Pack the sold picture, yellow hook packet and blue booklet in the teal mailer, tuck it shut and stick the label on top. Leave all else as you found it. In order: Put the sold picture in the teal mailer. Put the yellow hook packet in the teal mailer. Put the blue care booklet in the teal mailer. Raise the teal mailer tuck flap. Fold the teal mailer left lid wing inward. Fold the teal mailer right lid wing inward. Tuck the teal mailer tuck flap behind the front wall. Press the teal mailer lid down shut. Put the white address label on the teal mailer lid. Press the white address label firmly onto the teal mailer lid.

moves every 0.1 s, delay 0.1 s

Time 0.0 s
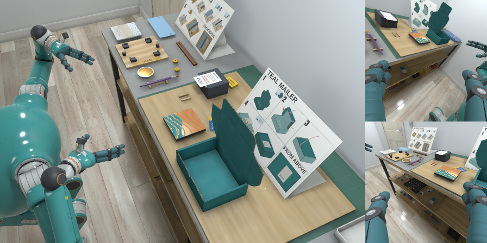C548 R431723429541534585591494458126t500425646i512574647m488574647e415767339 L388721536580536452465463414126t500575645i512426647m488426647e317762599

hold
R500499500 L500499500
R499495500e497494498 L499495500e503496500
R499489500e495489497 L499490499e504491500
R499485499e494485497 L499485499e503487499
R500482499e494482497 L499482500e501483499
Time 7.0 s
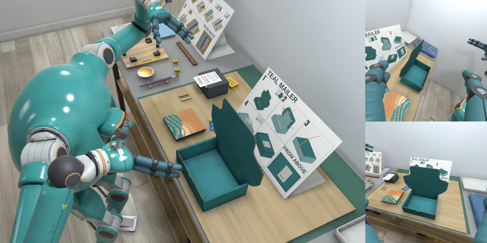C548 R485661378574534558563495423126t500399626i512602629m488602629e411699306 L493659494551536422431463438126t500575645i512426647m488426647e452701579

R502509507500495501500t500508507i500491505m500491505 L506504501494499509500t500492500i500509500m500509500
R504519514499490502500t500512510i500487508m500487508 L513508502487498519500t500488500i500512500m500512500
R506528519499486503500t500511509i500488507m500488507 L521513504481496528500t500489500i500511500m500511500
R507533524499483503500t500506504i500496503m500496503 L526516506476494534500t500491500i500511500m500511500
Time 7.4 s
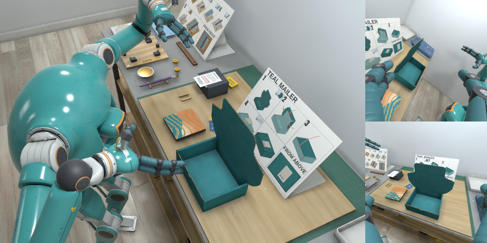C548 R486669384565537567573496432126t500408634i512591636m488591636e413703307 L498662495545534417446437445110t500564646i512438647m488438647e452705578

R507536527499482503500t500501501i500497502m500497502 L528518508475492537500t500493500i500509500m500509500
R507537528499483503500t500504503i500495503m500495503 L529519510475491537500t500494500i500504500m500504500
R507537531498485505500t500514507i500487506m500487506 L529520512474490536500i500499500m500499500
R507537534497488506500t500500501i500498501m500498501e526504506 L530521514474490536500t500497501i500506500m500506500
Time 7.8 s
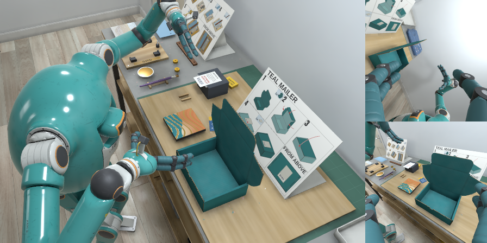C548 R489685396544542580588499452126t500415639i512584640m488584640e420707309 L510670499539523411497403474095t500556646i512444647m488444647e448715577

R506535538496492506500t500496498i500504498m500504498e529499507 L530521515474490536500t500502500i500503500m500503500
R505534540494496507500e532493508 L530521515474489535500t500499500i500502500m500502500
R504531542493501508500e538489510 L529521516474488534500t500484499i500510500m500510500
R503530544492505508500e546491516 L529522517473489534500t500498499i500499500m500499500
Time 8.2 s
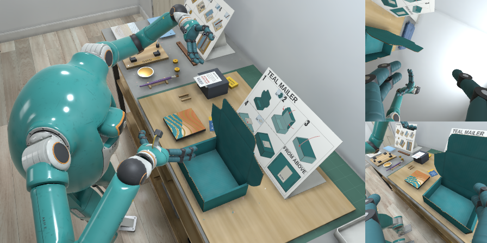C548 R491699411533551579591504459126t500412637i512587638m488587638e430707311 L522677505544510411543411511091t500556646i512448647m488448647e445721576

R503528546491509508500e554494525 L529520517472489533500t500495500i500504500m500504500
R503526547490511509500e561497537 L530519516472488532500t500506500i500495500m500495500
R503526547490512509500e564500548 L530520516471488532500
R503526547490512509500 L529519516470489532500t500504499
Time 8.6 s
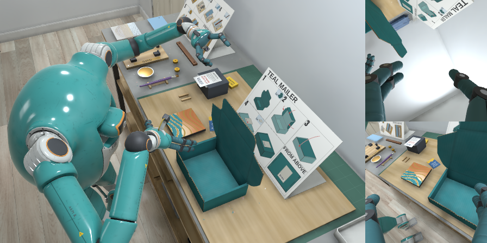C548 R492712431536566567584509446126t500411637i512588638m488588638e453704322 L536686513556498418573455551085t500551646i512450647m488450647e440725575

R503526547489513509500 L529518516469489531500
R503525547489512508500 L529517515469488530500
R503526547489512508500 L529519515468488530500
R503526547490512509500 L528518514467488529500
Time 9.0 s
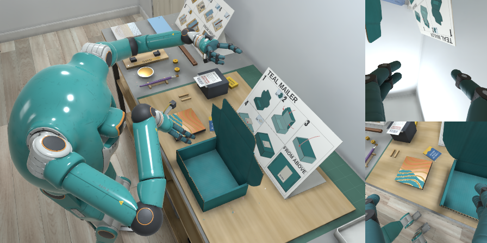C548 R494724451537579548571509430126t500411637i512588638m488588638e477705350 L549693520572491431569520570090t500554645i512447647m488447647e438725576

R503527547490512509500 L528519513467488529500
R503527547490512508500 L527519513467487528500
R503527547490512508500 L526520513466486528500
R503526546490511508500 L525521512466485527500
